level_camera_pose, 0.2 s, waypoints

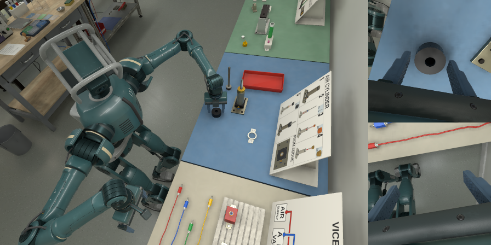R -279 799 209, 0 100 0, -29 0 -96, 110. L 42 950 764, 0 100 0, 100 0 -7, 63. Base. Camera 1844, -11 80 59, 99 14 0
R430700302500600500471500404110 L510737441500600500600500493063 B500500500

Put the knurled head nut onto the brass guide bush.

L510742441500600500600500492064
